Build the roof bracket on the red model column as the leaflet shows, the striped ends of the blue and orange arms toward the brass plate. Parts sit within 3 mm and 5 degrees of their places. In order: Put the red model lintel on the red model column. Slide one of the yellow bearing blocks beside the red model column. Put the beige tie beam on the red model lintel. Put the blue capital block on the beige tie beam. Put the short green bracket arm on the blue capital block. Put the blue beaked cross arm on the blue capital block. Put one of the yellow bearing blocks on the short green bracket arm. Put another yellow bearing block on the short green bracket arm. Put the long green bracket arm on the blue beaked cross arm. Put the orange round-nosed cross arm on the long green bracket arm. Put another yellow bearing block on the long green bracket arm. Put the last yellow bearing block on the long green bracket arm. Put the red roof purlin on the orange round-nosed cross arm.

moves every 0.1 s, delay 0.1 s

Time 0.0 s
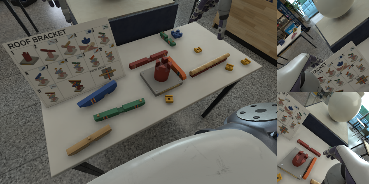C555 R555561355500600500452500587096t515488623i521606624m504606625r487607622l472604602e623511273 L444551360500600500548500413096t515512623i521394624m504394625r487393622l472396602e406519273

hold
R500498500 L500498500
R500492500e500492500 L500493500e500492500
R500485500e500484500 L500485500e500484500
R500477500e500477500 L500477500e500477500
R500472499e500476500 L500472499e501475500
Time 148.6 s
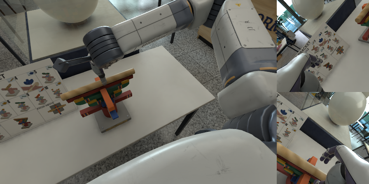C555 R467597336498600502453497588055t515512624i524581625m506582625r490541565l478539558e557540347 L380601272500600500516500401096t515512623i521394624m504394625r487393622l472396602e378554166

R554482516
R555486516e566501477
R545489513
R533493509
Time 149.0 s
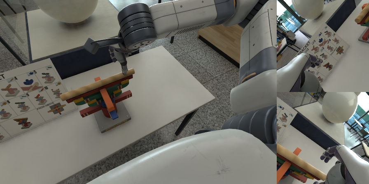C555 R487589342498600502453497588060t514510624i524584625m506584625r490540566l479539559e580539341 L380601272500600500516500401096t515512623i521394624m504394625r487393622l472396602e377554165

R519496505
R508498503
hold
hold
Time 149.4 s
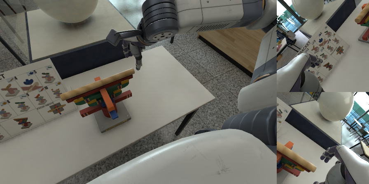C555 R496587345498600502453497588060t514510624i524584625m506584625r490540566l479539559e592540336 L380601272500600500516500401096t515512623i521394624m504394625r487393622l472396602e378554166

hold
hold
hold
hold
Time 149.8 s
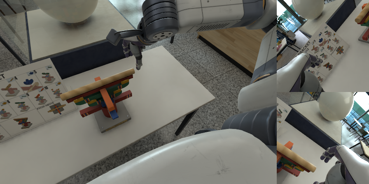C555 R496587345498600502453497588060t514510624i524584625m506584625r490540566l479539559e592540336 L380601272500600500516500401096t515512623i521394624m504394625r487393622l472396602e378554166

hold
hold
hold
hold
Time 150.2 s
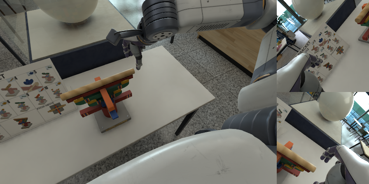C555 R496587345498600502453497588060t514510624i524584625m506584625r490540566l479539559e592540336 L380601272500600500516500401096t515512623i521394624m504394625r487393622l472396602e378554166

done
